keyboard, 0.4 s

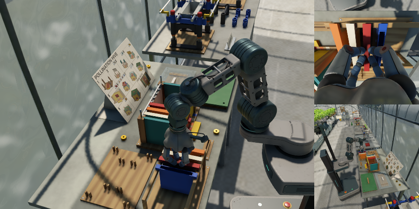R 19 920 807, 0 100 0, -90 0 -43, 19, tips 0 -18 159, 19 0 159, 0 20 159, -18 0 159. Base. Camera 1061, -4 62 78, 100 7 0

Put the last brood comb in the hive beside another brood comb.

> a1 r85 w6 x15 thumb 0 3 -3 index -4 0 -5 middle 0 -4 -6 ring 4 0 -5
